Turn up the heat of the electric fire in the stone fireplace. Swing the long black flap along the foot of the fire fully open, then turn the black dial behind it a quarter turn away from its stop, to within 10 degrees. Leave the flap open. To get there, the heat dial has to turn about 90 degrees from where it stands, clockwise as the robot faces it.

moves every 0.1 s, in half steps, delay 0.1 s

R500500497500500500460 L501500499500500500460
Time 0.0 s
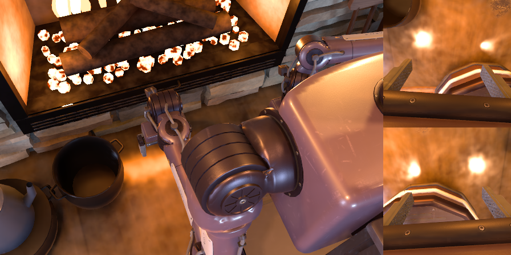C561 R582752390499600500594501534110e655660392 L499750370500600500594500534110e529697279

R489494504507492498460 L494500492501492501460
R466484521517478499460 L480492490504480504460
R443472538528466498460 L464486489509468508500
R428464546535456496460 L452482485512458511460
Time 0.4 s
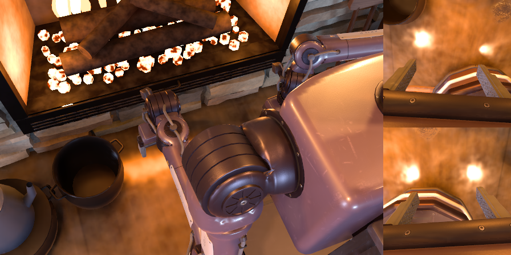C561 R575749395499599511588496547077e649660395 L495748368497600503588501547083e528697276

R419458549538450496460 L446478482512452511460
R417456549540450498460 L445476481512450511471
R416454546540450498460e432472520 L445476481511450512500
R416454546540450498500e437462519 L446478479511450512500
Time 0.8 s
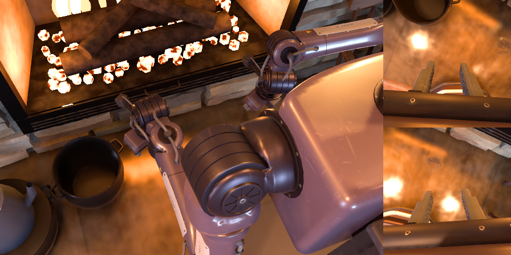C561 R557739406491592538565476573031e633656400 L483742364486599509565502576039e524695271

R415454548541450496500 L446478479513450512500
R415454545540450498500 L446476479513450512500
R415454542538450496500 L445476478512450511500
R413452544540450498500e454430516 L445476478511450512500
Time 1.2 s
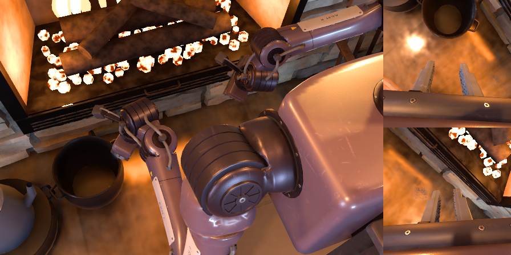C561 R540730416477580555537455581020e626649402 L472737361475596511536499593039e519694267

R413452544540450498500e448420513 L446476476511450512500
R413452544538448499500e445414508 L446476476513450512500
R413452541538448499500e440422498 L448476478513450512500
R413452541538448499500 L448476478511450512500
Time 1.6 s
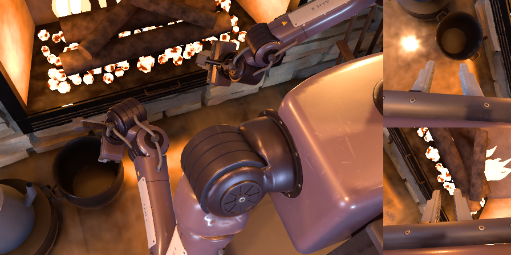C561 R518719427452560564502428569020e613628405 L458731356462592507494490599039e505690263

R419456535535452499500e451468489 L452478479509456511500
R431460530530458500500e471500490 L459482480509464508500e460500536
R457474518520472499500e483516495 L476488484506476505500e461500535
R483488504 L494496492503490503500e467502537
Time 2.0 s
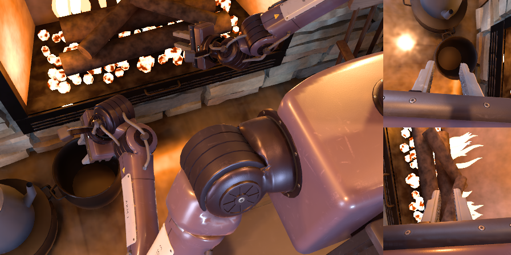C561 R504711434436548560484415550020e607621403 L449727353456590501469483594039e497687263

Le481508537
R503502497 L503504497500500500500
hold
hold
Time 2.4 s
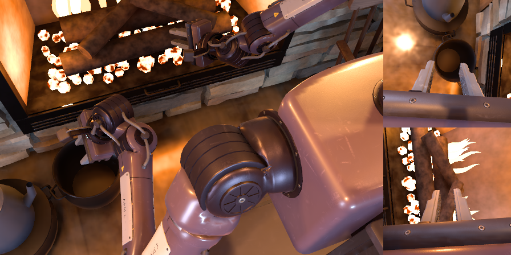C561 R503710434434547559482415549020e607621403 L449726353455589501467482593039e494686263

R501502499 L503504497
R501508499501500501500e490532496 L503510497e489520536
R503518497e490542496 L501518496e489528536
R503528497e491550498 L501528496e488538535
R503532497e491556498 L503534497e488544535
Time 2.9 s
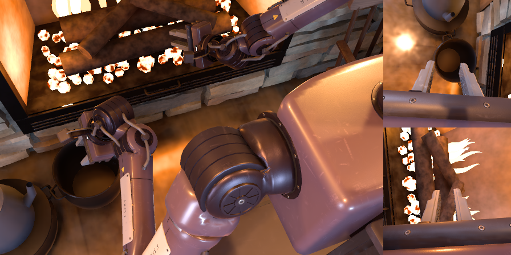C561 R503712434434547559483414548020e607623403 L449728353455589501467483593039e494687263

R503540497e490562496 L503542497e491550535
R503546500e488566495 L503548497e492552536
R501552499e487570497 L503552497e494554534
R503548497e490568496 L500548497e492554533
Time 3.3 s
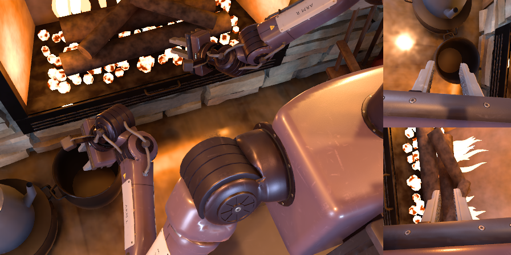C561 R503722434434546559483414548020e606634403 L449739353455589501467483593039e495698263

R503542497e491564498 L500544497e489552533
R501538499e491562498 L503542497e489550533
R501540499e490562496 L503542497e491550532
R503542497e490564496 L501542496e491550532
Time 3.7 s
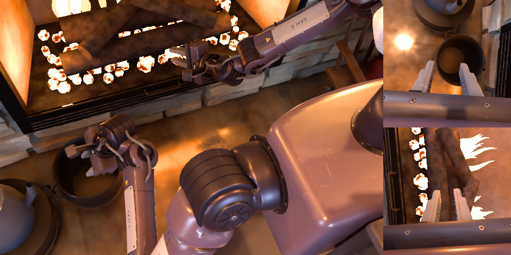C561 R503732434434546559483414548020e606644403 L449748353455589501467483593039e495707264

R503540497e491562498 L500540497e489550530
R501542499e491564498 L501542499e489550530
R501540499e491562498 L501542499e489550530
R501542499e491564498 L501542496e490550529
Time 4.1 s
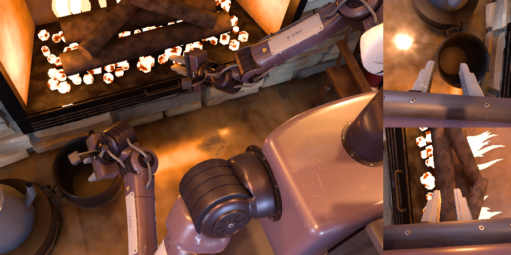C561 R503740434434547559483414548020e606651403 L449756353455589501467483593039e495714264

R501540499e493562496 L501542496e490550529
R503538497e494562498 L501540499e490550529
R501540499e493562496 L501542499e492550527
R503544500e490564496 L503544497e492550527
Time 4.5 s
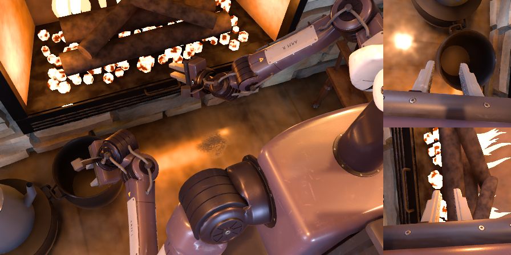C561 R503750434434547559483414548020e606662403 L449766353455589501467483593039e495726264

R501542499e491562498 L503542497e490548526
R501540499e493562496 L501542499e492548527
R501538499e494560498 L500540497e493548526
R503540497e494560498 L500540497e492548525
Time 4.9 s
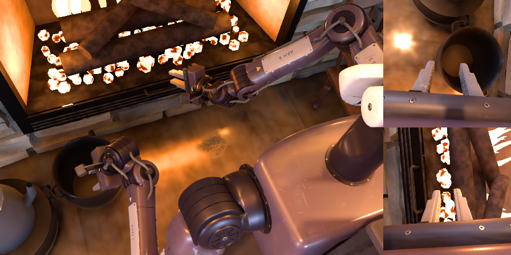C561 R503758434434547559483414548020e606669403 L449774353455589501467482593039e495732264

R503538497e493560496 L501540499e492548525
R501540499e493560496 L501542499e492548525
R501540499e491562498 L503542497e493548523
R501542499e494562498 L503542497e493548523
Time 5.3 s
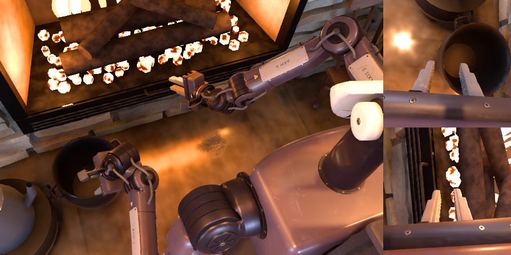C561 R503768434434546559483414548020e606680403 L449784353455589501467483593039e495744265

R501542499e494562498 L500542497e493548523
R503540500e494560498 L500540497e493546523
R501538499e494558498 L501540499e491546522
R501534499e494558498 L501536499e490546520
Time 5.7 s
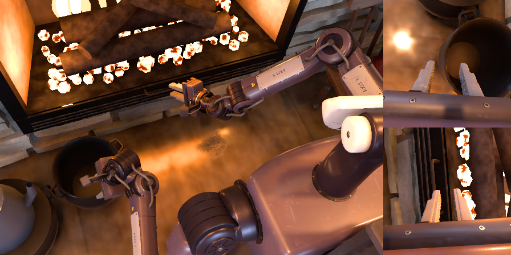C561 R503776434434547559483414548020e606687403 L449792352455589501467483593039e495751265

R501530499e496554499 L501532499e487546521
R501524499e496546499 L501524499e490536520
R501516499e494536498 L501516499e493524520
L500508497e496512520
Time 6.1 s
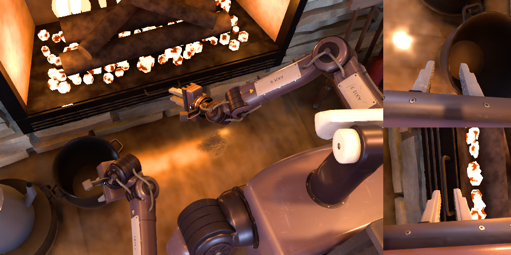C561 R503783434434547559483414548020e607695403 L449799353455589501467482593039e494759265

L500504497e496506520
Le496506520
hold
hold
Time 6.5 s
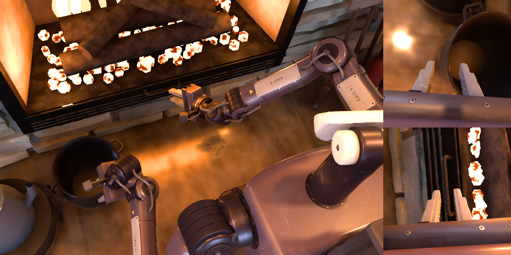C561 R503784434434546559483414548020e607695403 L449800352455589501467483593039e494759265

R487512512e488542495 L491524498
R472522526500498500500e483566493 L482544500
R471526527e482570490 L480550501
R477520523e488570489 L482544500
